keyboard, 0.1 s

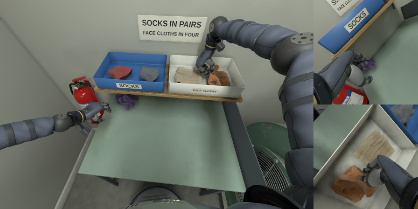R 279 431 556, 58 81 -6, -81 58 8, 2, tips 16 33 125, 22 50 126, 8 50 126, -13 47 121, -28 49 109. L -281 587 390, 17 94 29, -48 34 -81, 40, tips 15 -19 124, 21 -74 125, 4 -74 125, -12 -75 122, -27 -76 109. Base. Head -6 52. Camera 1618, 0 78 62, 100 0 0

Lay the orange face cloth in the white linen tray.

R> a3 f3 j1 x2
